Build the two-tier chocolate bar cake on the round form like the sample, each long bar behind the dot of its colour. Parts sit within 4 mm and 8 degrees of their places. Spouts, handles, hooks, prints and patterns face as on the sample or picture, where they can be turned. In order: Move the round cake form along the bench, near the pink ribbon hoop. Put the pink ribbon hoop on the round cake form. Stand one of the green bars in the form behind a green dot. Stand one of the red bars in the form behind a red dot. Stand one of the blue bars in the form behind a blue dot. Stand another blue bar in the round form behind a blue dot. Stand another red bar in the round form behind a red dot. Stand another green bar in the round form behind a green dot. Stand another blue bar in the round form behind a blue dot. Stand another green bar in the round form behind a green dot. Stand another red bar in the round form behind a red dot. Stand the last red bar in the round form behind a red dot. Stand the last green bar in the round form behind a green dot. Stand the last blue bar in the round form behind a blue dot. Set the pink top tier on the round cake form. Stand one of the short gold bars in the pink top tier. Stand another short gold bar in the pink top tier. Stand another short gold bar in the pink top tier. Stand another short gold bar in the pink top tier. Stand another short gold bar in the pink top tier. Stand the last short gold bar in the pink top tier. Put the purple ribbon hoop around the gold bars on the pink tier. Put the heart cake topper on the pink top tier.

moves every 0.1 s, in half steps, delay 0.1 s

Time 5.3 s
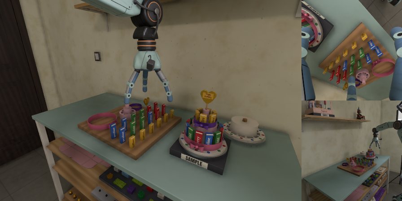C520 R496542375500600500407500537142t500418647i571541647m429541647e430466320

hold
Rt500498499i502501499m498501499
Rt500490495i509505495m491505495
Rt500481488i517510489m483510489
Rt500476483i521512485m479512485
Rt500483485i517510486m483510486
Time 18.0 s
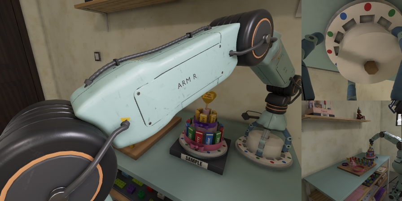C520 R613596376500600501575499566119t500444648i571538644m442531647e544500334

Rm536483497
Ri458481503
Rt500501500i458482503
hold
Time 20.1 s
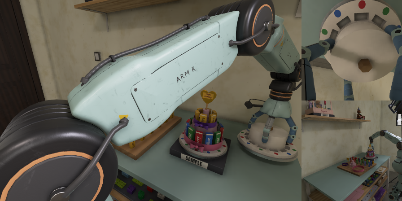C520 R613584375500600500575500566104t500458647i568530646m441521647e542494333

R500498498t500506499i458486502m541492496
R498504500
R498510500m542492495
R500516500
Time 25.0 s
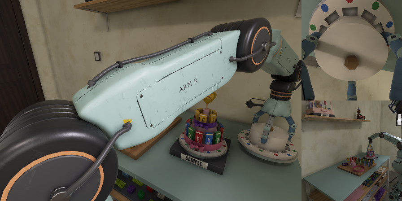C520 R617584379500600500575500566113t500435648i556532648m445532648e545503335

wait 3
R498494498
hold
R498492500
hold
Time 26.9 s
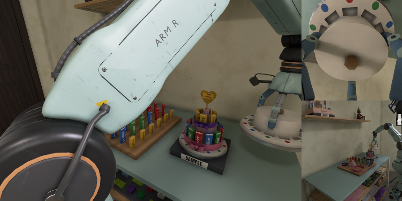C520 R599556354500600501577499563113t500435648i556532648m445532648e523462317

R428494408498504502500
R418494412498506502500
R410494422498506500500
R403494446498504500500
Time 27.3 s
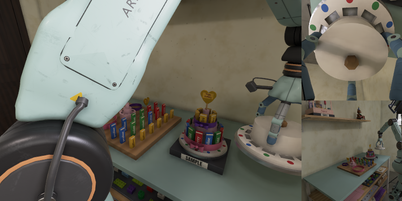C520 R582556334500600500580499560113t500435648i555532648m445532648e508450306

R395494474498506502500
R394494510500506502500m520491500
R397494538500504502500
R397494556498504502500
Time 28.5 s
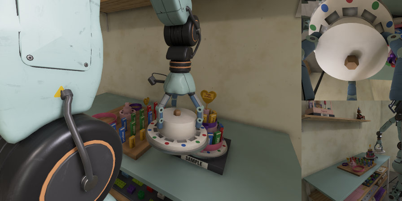C520 R514556360501600499586499551113t500435648i556532648m445532648e478441301

R396494574502506502500
R398494572502506502500
R398494572502504502500i479490500
R398496574502504502500
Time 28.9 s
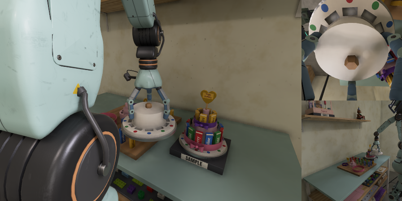C520 R492556375501600499588499547113t500435648i556532648m445532648e477442307

R398496574500504502500
R398494572500504502500
R400494572502506502500
R407494566
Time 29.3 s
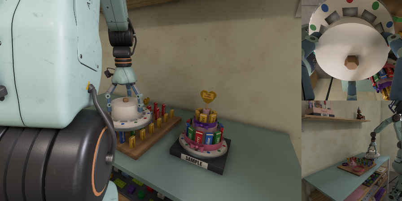C520 R470556390501600499590499544113t500435648i555532648m445532648e473445319

R415494558502504502500
R435496545
R455496533500502502500
R474494521
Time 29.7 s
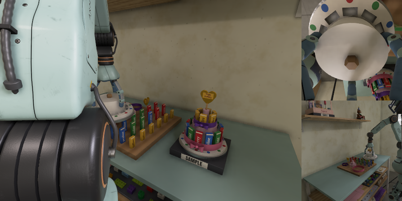C520 R454556400501600500591500542113t500435648i555532648m445532648e469448327

R490494508
R498494502
hold
hold
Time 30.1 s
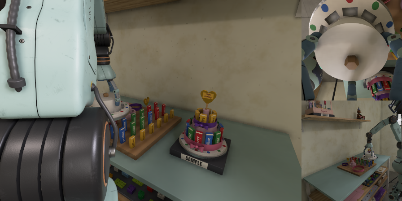C520 R451556403500600500591500541113t500435648i555532648m445532648e467450329

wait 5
B500501500
B500503500
B500507500
B500510500
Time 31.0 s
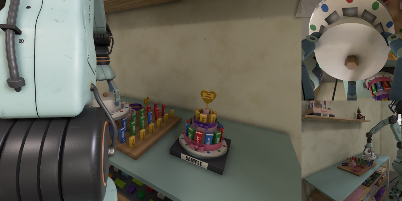C520 R450556403500600500591500541113t500435648i555532648m445532648e467450329

B500514500
B500517500
B500520500
R500496500 B500522501
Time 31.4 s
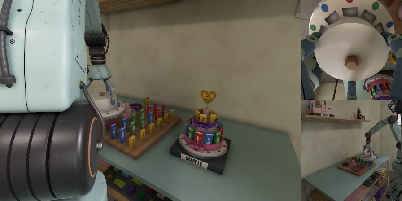C520 R445556407500600500591500541113t500435648i555532648m445532648e462450333

B499525501
B499528500
B500530500
B500532500
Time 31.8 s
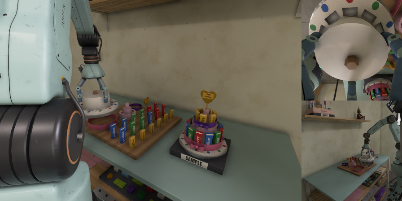C520 R435556413500600500591500541113t500435648i555532648m445532648e453450339

B500534500
B500536500
B500537501
B500537501
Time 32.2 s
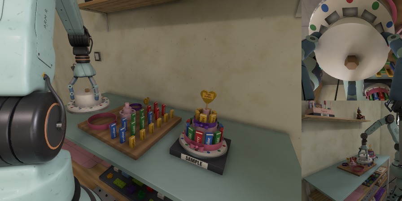C520 R422556422500600500591500542113t500435648i555532648m445532648e440450347

B499538500
B499539500
B500538500
B500538501
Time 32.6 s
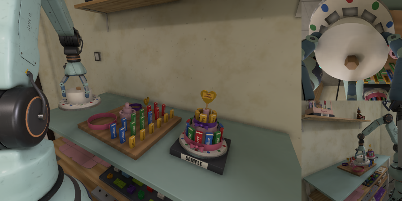C520 R406556432500600500591500542113t500435648i555532648m445532648e423450358

B500538501
B500537500
B500535500
B499533500
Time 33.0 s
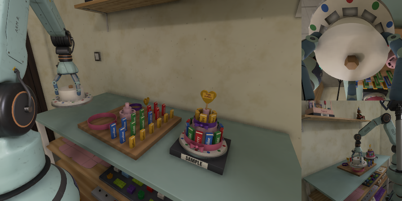C520 R392556441500600500591500542113t500435648i555532648m445532648e409450367

B499531500
B500529500
B500527501
B500525501
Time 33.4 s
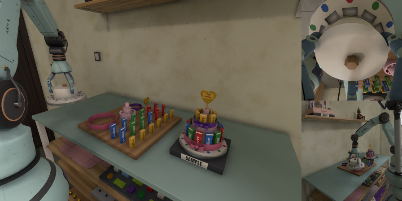C520 R381556448500600500591500542113t500435648i555532648m445532648e398450374

B500522500
B500519500
B500516500
B500513500
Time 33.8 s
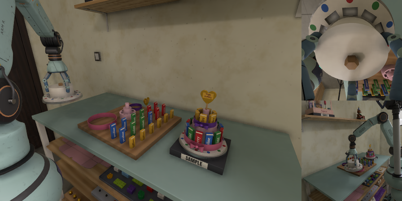C520 R374556452500600500591500542113t500435648i555532648m445532648e392450378

B500509500
B500505500
Ri479491500
hold
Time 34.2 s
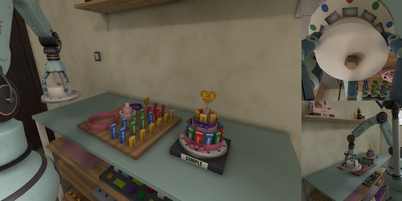C520 R371556454500600500591500542113t500435648i555532648m445532648e388450381

hold
hold
hold
R504494504
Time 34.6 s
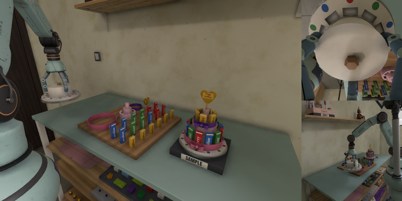C520 R372556454500600500591500542113t500435648i555533648m445532648e388450381

R510494512
R525494531
R541496553
R552498569
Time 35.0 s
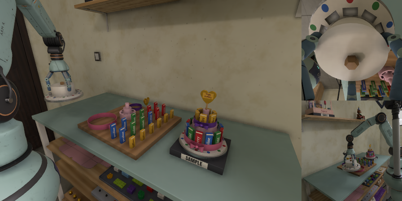C520 R377556461500600499591500542113t500435648i555533648m445532648e390452385

R558500575
R560510577
R560526577
R556544573502502500500
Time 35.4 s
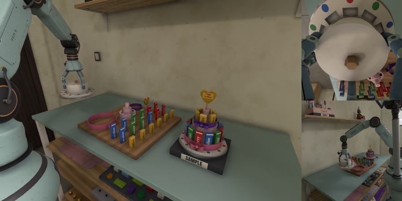C520 R388559476499600499591501542113t500435648i555533648m445532648e392459395

R551560567
R537570545504500498500
R521574526
R508572510
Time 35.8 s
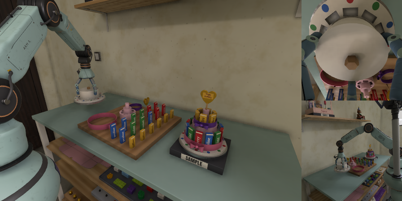C520 R398574488500600500591500541113t500435648i555533648m445532648e396472409

R502568502
R500552498
R498536498
R498518498
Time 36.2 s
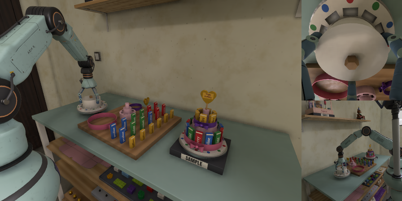C520 R399589489500600501591500541113t500435648i555533648m445532648e397480415

R498506498
Rt501512501i480489500m521492500
hold
hold
hold
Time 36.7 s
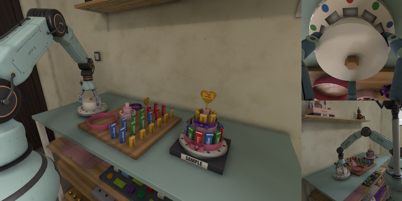C520 R398591489500600501591500541113t500435648i556533648m445533648e397480416

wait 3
R500494498
R500498498
R500504498
R500510500
R500514500t501512501i479490500m520490500
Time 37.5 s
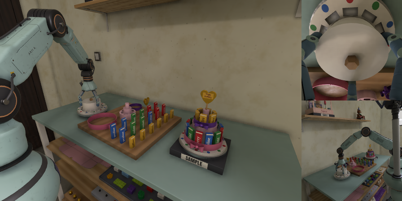C520 R398592489500600501591500541113t500435648i556533648m445533648e397481416

R500514500
R500506498
R500498498
hold
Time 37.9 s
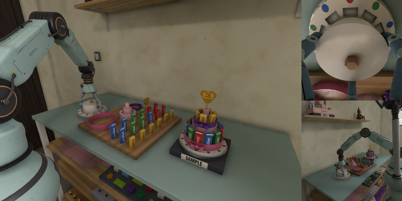C520 R398595489500600501591500541113t500435648i556533648m445533648e397483417

R500494500
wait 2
R500500498t501509501i484493501m515493501
Rt500503501i495498501m505498501
Rt500499500i501500500m499500500
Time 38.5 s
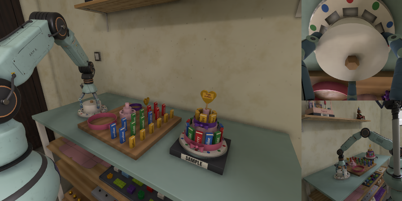C520 R398596489500600501591500541115t500435648i557534648m444534648e397483417

Rt500497500i502501500m497501500
Rt500495500i504502500m496502500
Rt500490499i509505499m490505499
Rm493503499
Ri504502499
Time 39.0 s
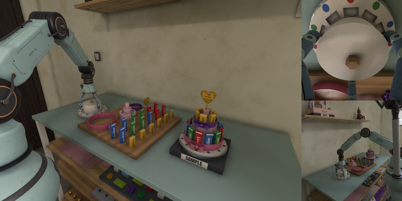C520 R398595489500600501591500541134t500425647i565538647m436538647e397483417

hold
Rm499500500
R500496500
R500474500
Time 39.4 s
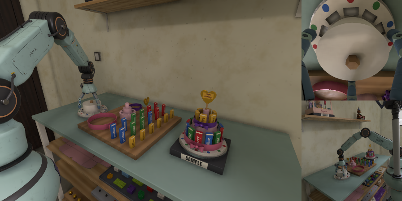C520 R398595489500600501591500541136t500424647i565538647m435538647e397483417

R502448498500498500500t500495500i506503500m495503500
R512416484500490500500t500486494i516509492m484509492
R525398461498478500500t500485493
R546426427498458500500t500488494i509505494
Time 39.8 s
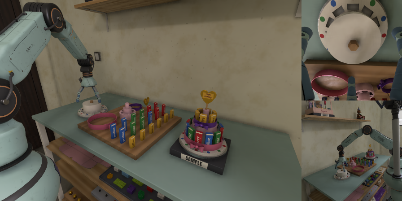C520 R401579485500600501587499549142t500411642i577545642m423544642e398472409

R566466399500438500500
R575490384500430500500
R579498378498428500500
R575502382496430500500t500501500
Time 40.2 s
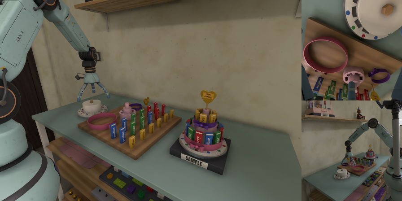C520 R415574465500600502559499581142t500405639i581547640m419547639e403461396

R573504384498432500500
R556508411498446500500
R541514437498462498500
R521514470498480498500
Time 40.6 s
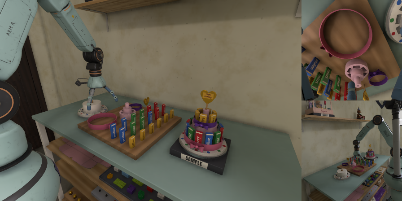C520 R430576441500600501515499599142t500406639i581547639m419547639e409452382

R508510490
hold
hold
hold
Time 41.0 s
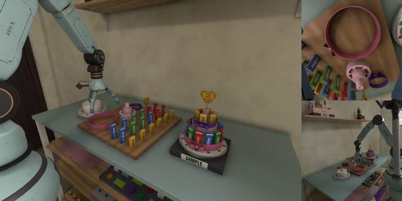C520 R431577440500600500512500599142t500406639i581547639m419547639e410453382

hold
R500502502
hold
hold
R500500502
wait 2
R500508500
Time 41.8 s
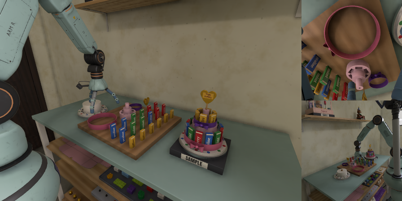C520 R431577440500600500512500599142t500406639i581547639m419547639e410453383

R502520502500498500500
R502544502
R502566502t500501500
R500576502t500504502i496498502m504498502
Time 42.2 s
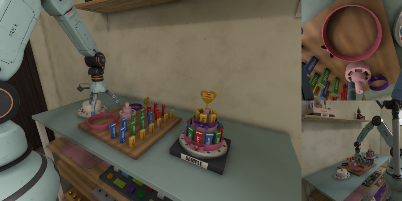C520 R431582441500600500511500599142t500406639i581547639m419547639e411455386

R500572500t500502502i498499502m502499502
R500552500t500502501i497498502m503498502
R500528500t500503502i498499502m502499502
Rt500504503i497498503m504498503
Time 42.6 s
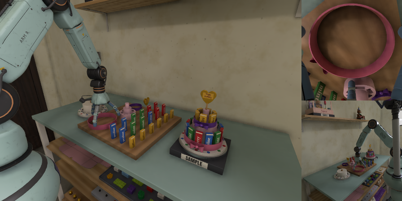C520 R431598441500600500511500599142t500409641i578545641m421545641e415463396

R500502500t500503502i497498502
Rt500503502i495497503m504498503
Rt500504502i495497503m504498503
Rt500499499i501500500m502499501
Rt500502501i496498502m505497502
